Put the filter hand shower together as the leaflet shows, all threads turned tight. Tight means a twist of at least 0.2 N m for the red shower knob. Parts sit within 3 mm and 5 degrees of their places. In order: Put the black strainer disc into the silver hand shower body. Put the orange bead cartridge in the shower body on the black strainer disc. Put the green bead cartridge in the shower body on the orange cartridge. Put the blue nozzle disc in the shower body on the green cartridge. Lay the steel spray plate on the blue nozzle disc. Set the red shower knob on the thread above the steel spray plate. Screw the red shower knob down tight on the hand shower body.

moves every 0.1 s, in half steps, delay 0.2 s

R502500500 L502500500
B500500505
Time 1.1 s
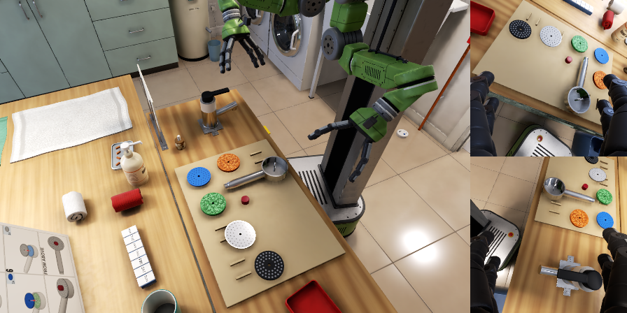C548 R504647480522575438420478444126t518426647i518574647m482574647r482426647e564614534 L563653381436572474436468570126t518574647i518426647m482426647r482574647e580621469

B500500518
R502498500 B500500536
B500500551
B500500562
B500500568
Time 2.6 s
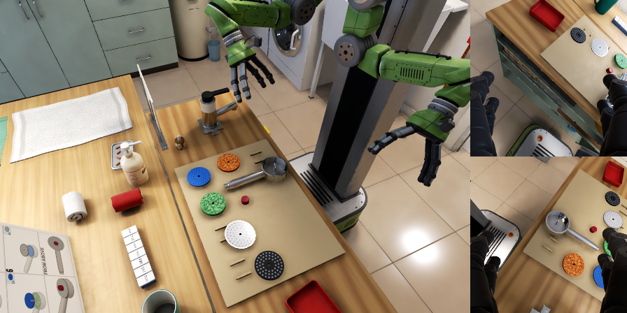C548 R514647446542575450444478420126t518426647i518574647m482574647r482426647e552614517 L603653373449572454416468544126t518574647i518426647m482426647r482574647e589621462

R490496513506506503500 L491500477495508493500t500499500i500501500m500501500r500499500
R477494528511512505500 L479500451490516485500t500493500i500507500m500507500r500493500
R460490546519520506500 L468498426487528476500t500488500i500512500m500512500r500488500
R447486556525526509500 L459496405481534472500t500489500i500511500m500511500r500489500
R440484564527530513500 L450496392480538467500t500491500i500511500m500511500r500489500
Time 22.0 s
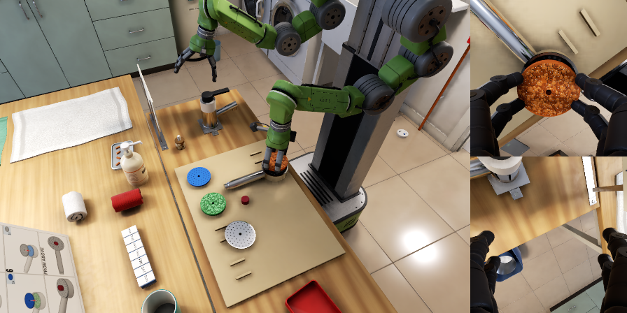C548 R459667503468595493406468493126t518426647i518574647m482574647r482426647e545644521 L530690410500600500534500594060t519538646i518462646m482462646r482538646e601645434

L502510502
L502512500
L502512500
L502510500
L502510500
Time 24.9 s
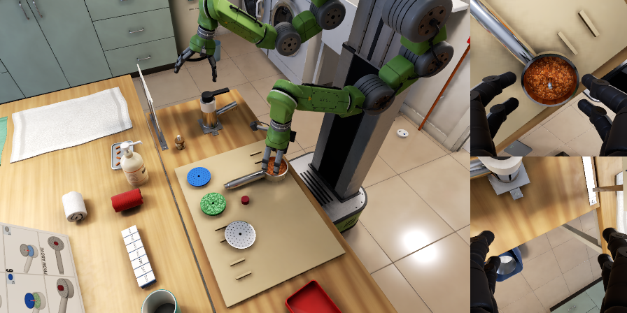C548 R459667503468595493406468493126t518426647i518574647m482574647r482426647e545644521 L529689409497600499538502592078t518547646i518453646m482453646r482548646e601645434

L405500431479548522500
L405502431477548522500
L407502433475546521500
L411502435473544521500
L422502443476538517500
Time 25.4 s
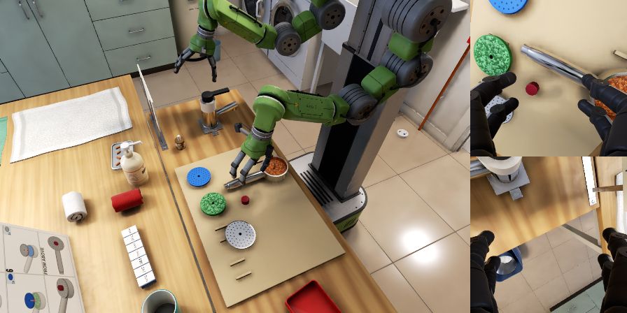C548 R459667502468595493406468493126t518426647i518574647m482574647r482426647e546644521 L505686392477597490569523568078t518547646i518453646m482453646r482548646e587649428

L443502457481528512500
L465500474487518509500
hold
hold
hold
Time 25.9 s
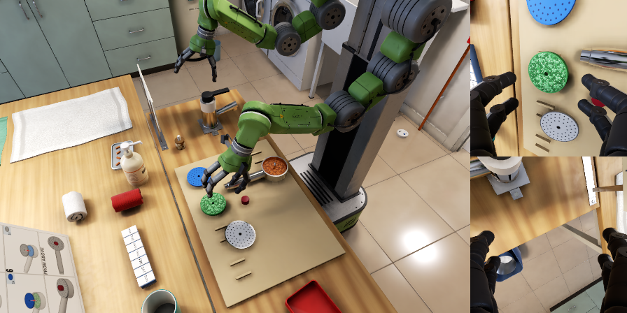C548 R459667502468595493406468493126t518426647i518574647m482574647r482426647e546644521 L487687379462591482582542540079t518547646i518453646m482452646r482548646e578650422

hold
L494506497503500492500
L487516492508500483500
L479522490513500473500
L477526489516500468500
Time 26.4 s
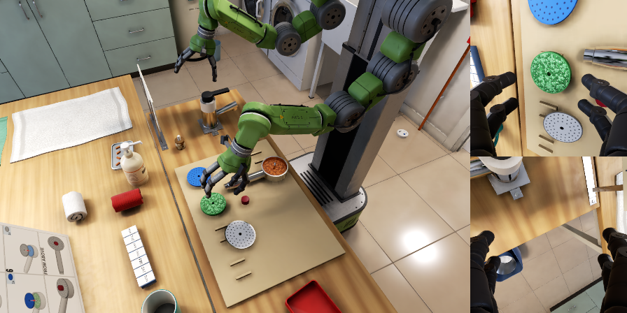C548 R459667503468595493406468493126t518426647i518574647m482574647r482426647e546644521 L486687379463591482582541539079t518547646i518453646m482453646r482548646e577650422

L477524489516500466500
L481526490514500467500
L485526492511500473500
L493530495510500479500
L498528498505500489500
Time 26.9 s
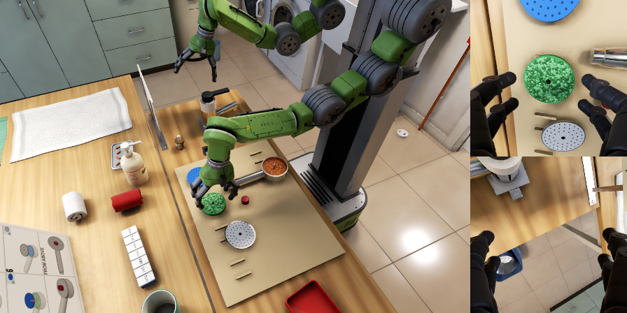C548 R459667502468595493406468493126t518426647i518574647m482574647r482426647e546644521 L481695376490599495590511542079t518547646i518453646m482452646r482548646e557636412

L502524500
L504514502
hold
hold
hold
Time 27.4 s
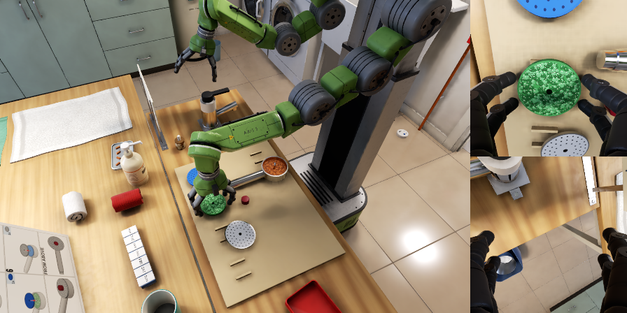C548 R459667503468595493406468493126t518426647i518574647m482574647r482426647e546644521 L480702376500600500590500543079t518547646i518453646m482452646r482548646e549631409

Lt500497500i500504500m500503500r500496500
Lt500492500i500509500m500509500r500491500
L502498500t500488500i500512500m500513500r500487500
Lt500498500i500504500m500504500r500496500
Lt500494499i500512499m500510499r500489499
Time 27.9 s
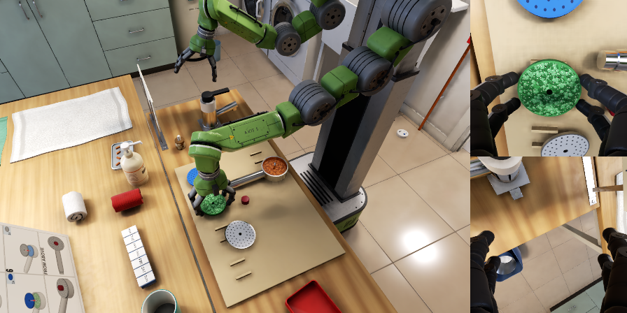C548 R459667503468595493406468493126t518426647i518574647m482574647r482426647e546644521 L480702376500600499590501543068t518542646i518458646m482457646r482542646e550631409

Lt500487498i500521497m500520497r500481497
Lt500482497i500527495m500525495r500474495
Li500525495
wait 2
L502496500
L502488500
L502474500
L506450505
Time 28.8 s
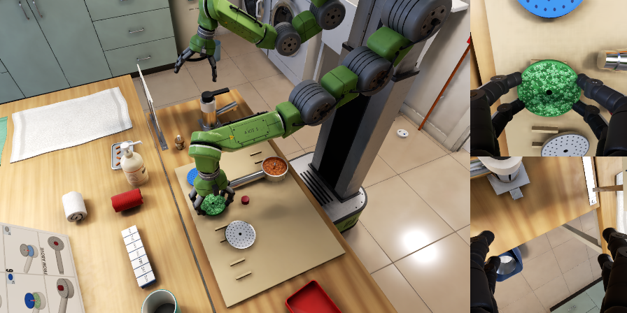C548 R459667503468595493406468493126t518426647i518574647m482574647r482426647e546644521 L480702376500600499590501543061t518539646i518462646m482463646r482538646e550631409

L515432510
L541440527
L569462546
L588484558
L592494561e580542543
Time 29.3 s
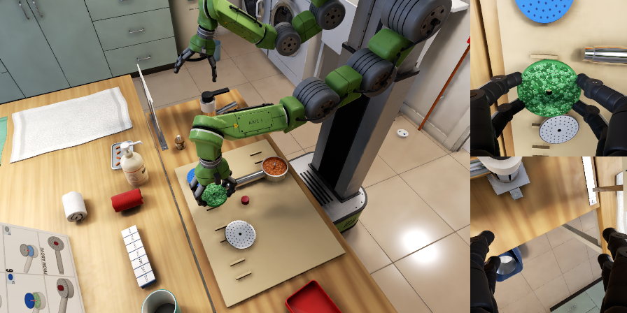C548 R459667502468595493406468493126t518426647i518574647m482574647r482426647e546644521 L483689378499600499590501543061t518539646i518462646m482463646r482538646e554630411

L592502561
L590502561
L592502561
L592502561
L590506561
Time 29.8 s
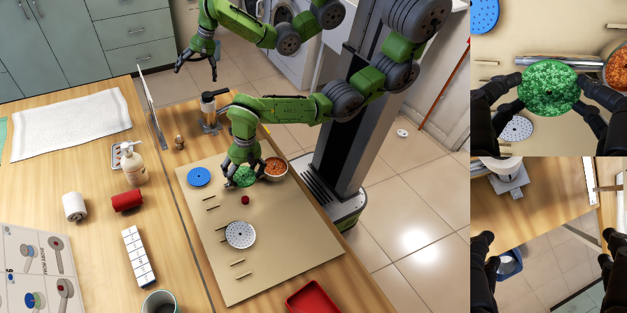C548 R459667503468595493406468493126t518426647i518574647m482574647r482426647e546644521 L506687393499600499590502543061t518539646i518462646m482463646r482538646e576640423

L586508558
L569512546e567510528
L548512534e546510517
L524508517e521506508
L509502505
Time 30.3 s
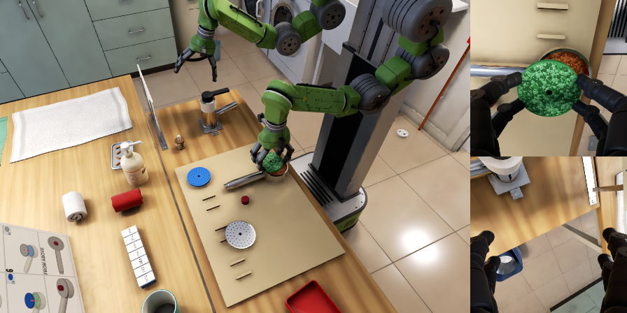C548 R459667503468595493406468493126t518426647i518574647m482574647r482426647e545644521 L527689408499600499590502543061t518539646i518462646m482463646r482538646e599644433

hold
hold
L502500500
L502504500
L502508502
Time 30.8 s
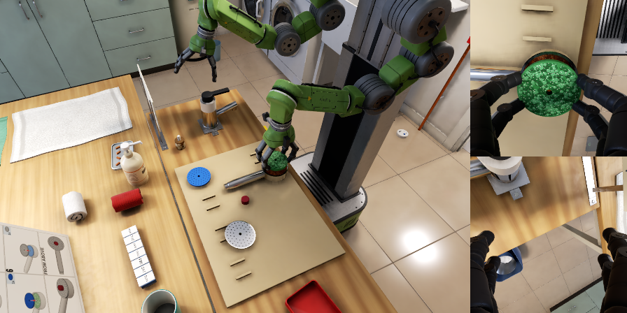C548 R459667502468595493406468493126t518426647i518574647m482574647r482426647e545645521 L530690410500600499590501543061t518539646i518462646m482463646r482538646e602644434

L502510502
L502512500
L502512500
L502510500
L502510500
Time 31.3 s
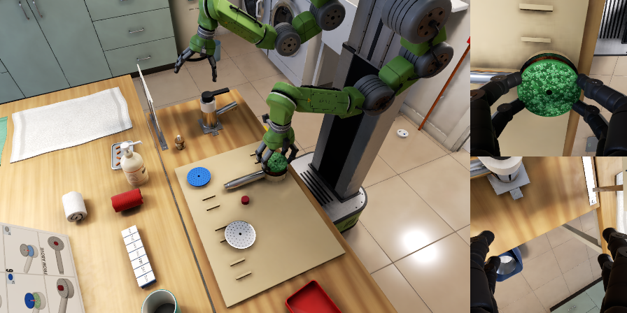C548 R459667503468595493406468493126t518426647i518574647m482574647r482426647e545645521 L530692410500600500590500543061t518539646i518462646m482463646r482538646e602645434

L502510500
hold
hold
hold
Lt500489498i500516497m500515497r500484497
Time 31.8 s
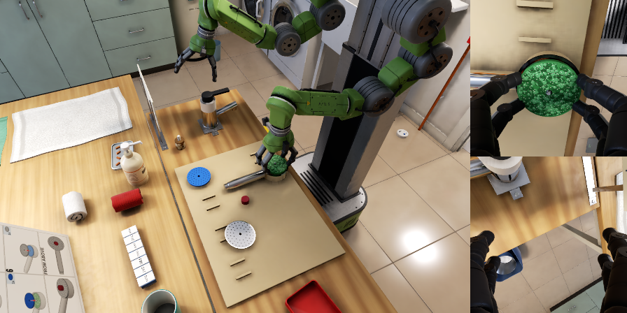C548 R459667503468595493406468493126t518426647i518574647m482574647r482426647e545645521 L530695410500600499590500543061t518539646i518462646m482463646r482538646e602647435

Lt500497500i500504500m500504500r500496500
Lt500501500i500499500m500499500r500501500
Lt500502500i500499500m500499500r500501500
Lt500502500i500499500m500498500r500502500
Lt500502500i500498500m500498500r500502500
Lt500506500i500493500m500492500r500507500
Li500492500r500507500
Li500494500
Li500498500r500502500
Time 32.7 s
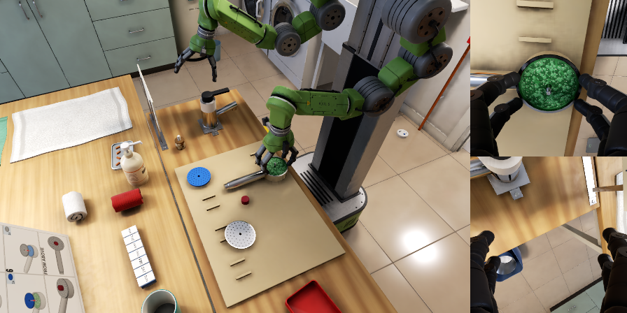C548 R459667503468595493406468493126t518426647i518574647m482574647r482426647e545645521 L530695410500600499590501543073t518545646i518456647m482456647r482544646e602647435

hold
L502498502
hold
L502496500
L502490500
L500470500500500502500
L486454498499500506500
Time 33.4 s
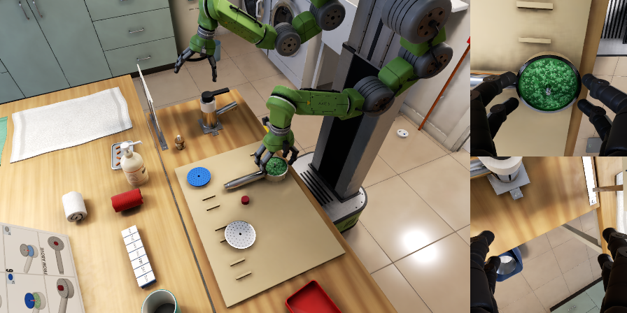C548 R459667503468595493406468493126t518426647i518574647m482574647r482426647e545645521 L530695410500600499590501543079t518547646i518453647m482453646r482547646e602646435

L448456496498500514500
L410470492495500522500
L389486489493500525500
L379498488493500527500
L378502490493500527500
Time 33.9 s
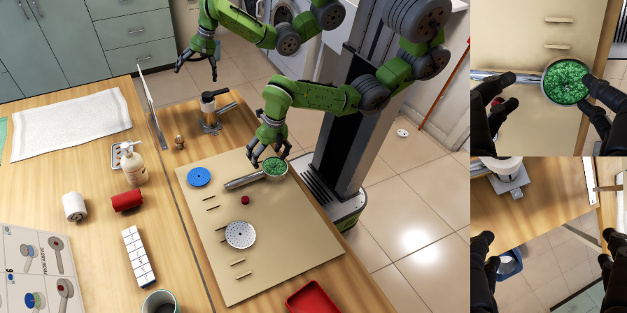C548 R459667503468595493406468493126t518426647i518574647m482574647r482426647e545645521 L520686409491600498590509542079t518548646i518453647m482453646r482547646e596644433

L380502490495500530500
L382500490495500530500
L390500489493500527500
L414500492494500521500
L444502494496500516500
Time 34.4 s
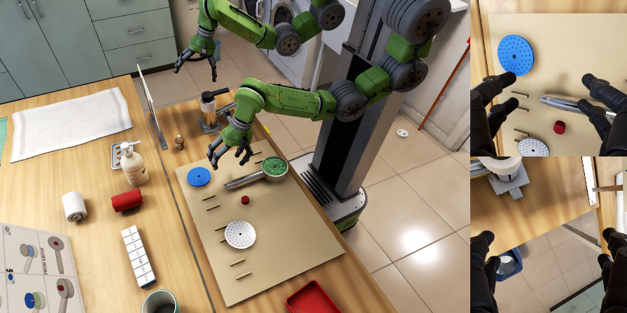C548 R459667503468595493406468493126t518426647i518574647m482574647r482426647e545645521 L487686406468595493585532542079t518548646i518453647m482453646r482547646e580646429

L474500497
hold
hold
hold
L494508497503500492500
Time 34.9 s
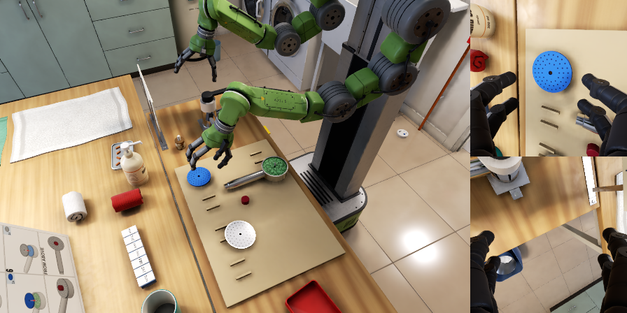C548 R459667503468595493406468493126t518426647i518574647m482574647r482426647e545645521 L474686404459590490581542541079t518548646i518453647m482453646r482547646e573646428

L486518496504500480500
L480526496505500470500
L476528495508500467500
L475530493510500465500
L477530493508500465500
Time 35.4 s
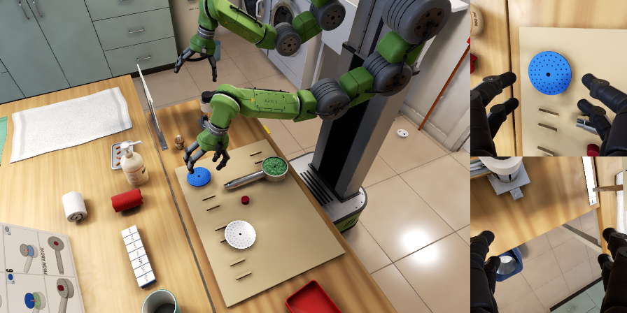C548 R459667503468595493406468493126t518426647i518574647m482574647r482426647e545645521 L471690404470595493586530542079t518548646i518453647m482453646r482547646e564641426

L484530496507500471500
L492530497505500478500
L498528498503500490500
L502522500
L504512500
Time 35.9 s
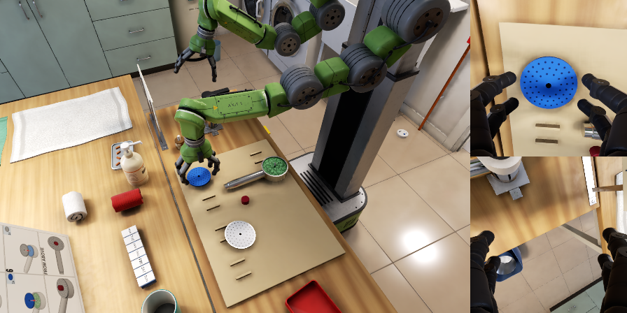C548 R459667503468595493406468493126t518426647i518574647m482574647r482426647e546645521 L467700403498600500590502543079t518548646i518453647m482453646r482547646e542626421

L502502500
L502498500500500500500
hold
hold
Lt500496500i500503500m500503500r500497500
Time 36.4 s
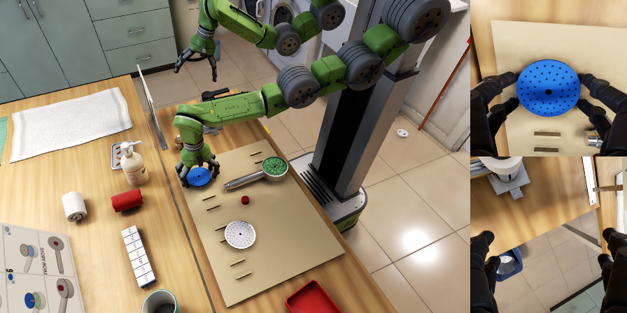C548 R459667503468595493406468493126t518426647i518574647m482574647r482426647e546645521 L467703403499600500590500543079t518548646i518453647m482453646r482547646e541625421

Lt500491500i500508500m500509500r500491500
Lt500488500i500512500m500512500r500488500
Lt500497500i500505500m500505500r500495500
Lt500493499i500512499m500512499r500488499
Lt500486497i500522496m500521496r500479496
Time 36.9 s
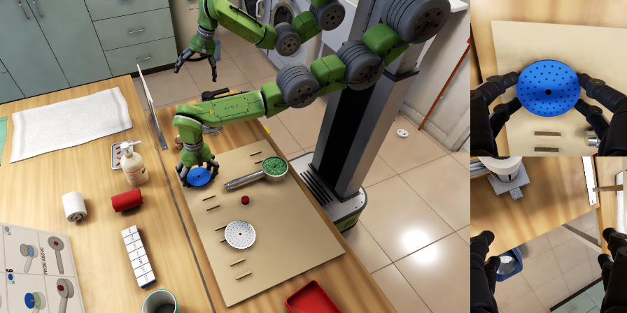C548 R459667503468595493406468493126t518426647i518574647m482574647r482426647e546645521 L467703403500600500590500543065t518540646i518459647m482459646r482540646e541625421

Lt500482497i500526495m500525495r500474495
hold
Li500525495
hold
L502496500
L502486500
L504470500
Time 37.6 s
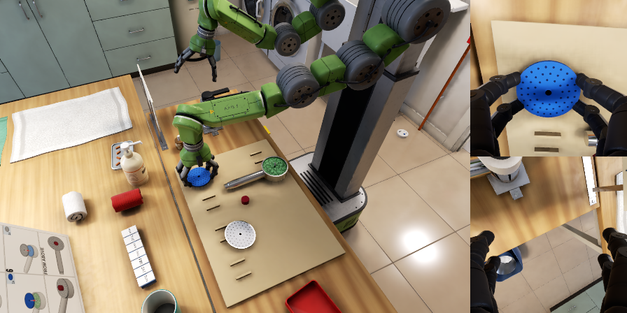C548 R459667503468595493406468493126t518426647i518574647m482574647r482426647e546645521 L467703403500600500590500543061t519538646i518461647m482462646r482538646e541625421

L508444501e512496501
L518424500e516500504
L552438504
L590464508
L611488513
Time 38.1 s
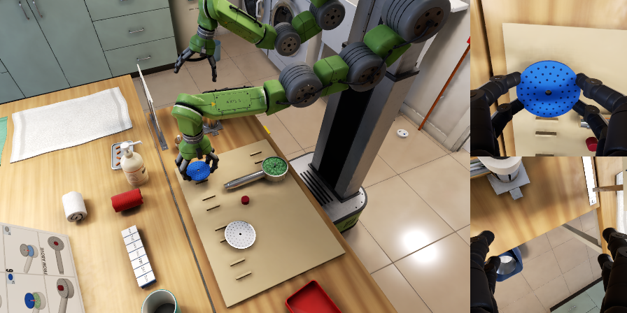C548 R459667503468595493406468493126t518426647i518574647m482574647r482426647e546644521 L468692403499600500590501543061t519538646i518461647m482462646r482538646e544625421

L615494511
L615500511
L615502511
L613502511
L613504513
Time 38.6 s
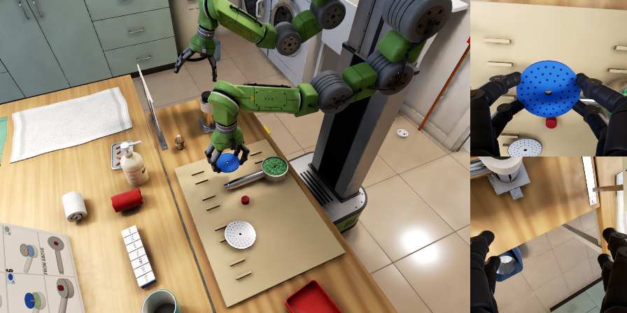C548 R459667503468595493406468493126t518426647i518574647m482574647r482426647e546644521 L494687406498600500590502543061t519538646i518461647m482462646r482538646e569636426

L613508513
L607512512
L586514508
L560516505
L532512504
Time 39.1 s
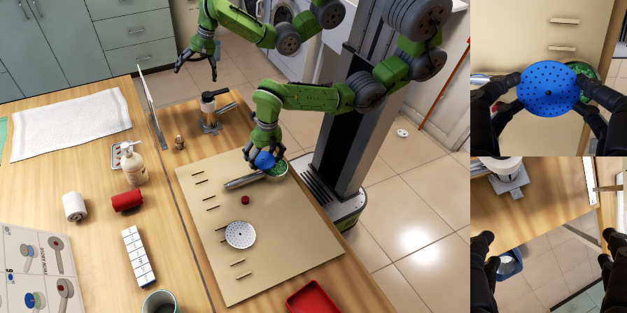C548 R459667503468595493406468493126t518426647i518574647m482574647r482426647e546644521 L522689409498600500590501543061t519538646i518461647m482462646r482538646e595640432

hold
hold
L502500500
hold
L504504500
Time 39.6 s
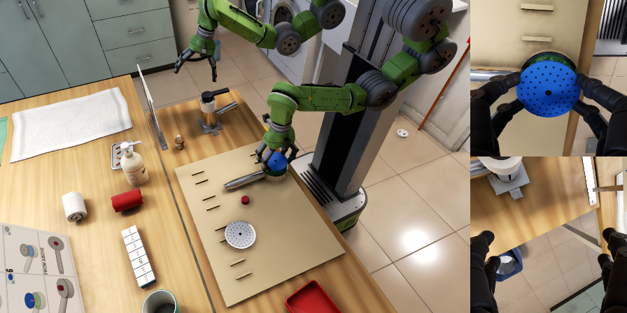C548 R459667502468595493406468493126t518426647i518574647m482574647r482426647e545644521 L530691410499600500590500543061t519538646i518461647m482462646r482538646e602641435

L504508502
L502510502
L502512502
L502512500
L502510500
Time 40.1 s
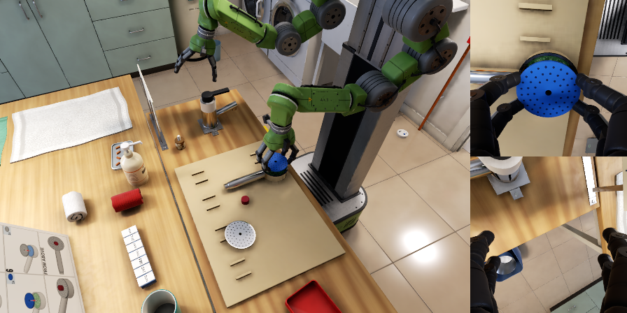C548 R459667503468595493406468493126t518426647i518574647m482574647r482426647e546644521 L530693410500600500590500543061t519538646i518461647m482462646r482538646e603642435

L502506500
hold
hold
Lt499486498i501522496m501520496r501479496
Lt500494499i500509499m500509499r500491499
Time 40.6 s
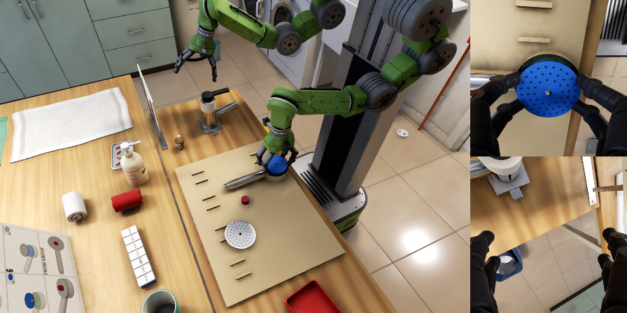C548 R459667503468595493406468493126t518426647i518574647m482574647r482426647e546644521 L531695410500600500590500543061t519538646i518461647m482462646r482538646e603643435

Lt500501500i500499500m500499500r500501500
Li500499500m500499500
Lt500501500i500499500m500499500r500501500
Lt500502500i500498500m500498500r500502500
Lt500504500i500496500m500496500r500504500
Lt500506500i500494500m500494500r500506500
Lt500504500i500497500r500504500
Lm500497500
Lm500499500
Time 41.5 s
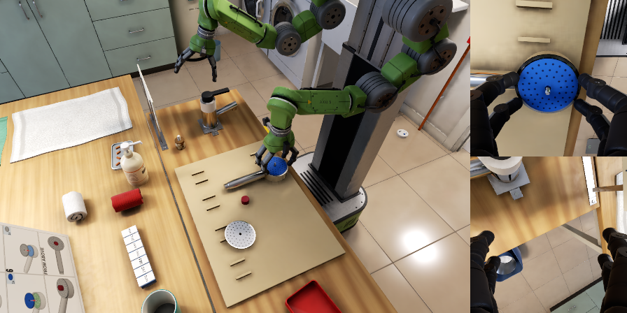C548 R459667503468595493406468493126t518426647i518574647m482574647r482426647e546644521 L531695410500600500590500543072t519544646i518456647m482457646r482543647e603643435

L502498500
Le498506500
L502496500
hold
L500482500
L500464498498500502500
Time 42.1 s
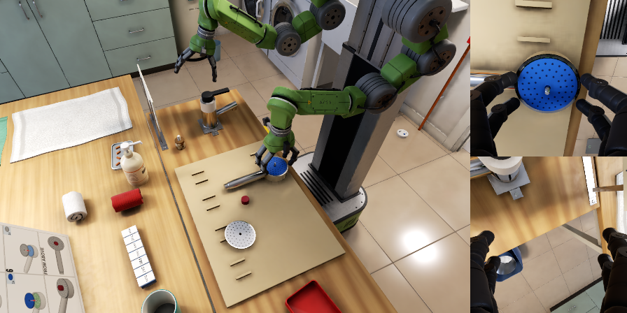C548 R459667503468595493406468493126t518426647i518574647m482574647r482426647e545645521 L531695410500600500590500543075t519546646i518454647m482454646r482545647e603644435

L491454477495496507500
L480458447490490513500
L471474420488486517500
L464490407486486518500
L461500401486488520500
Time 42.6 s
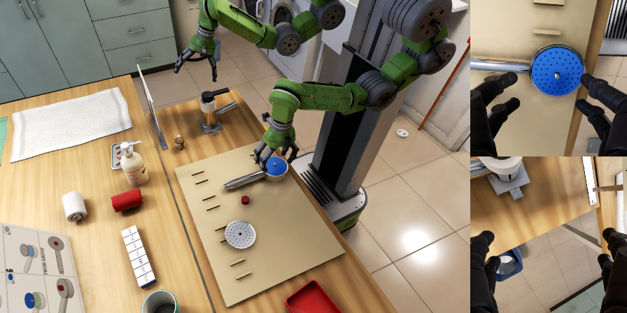C548 R459667503468595493406468493126t518426647i518574647m482574647r482426647e545644521 L528687405495600497589506546075t519546646i518454647m482454646r482545647e601641434

L459502399486486520500
L459502399486486520500
L459502401485486522500
L461502403487488523500
L464502409488488521500
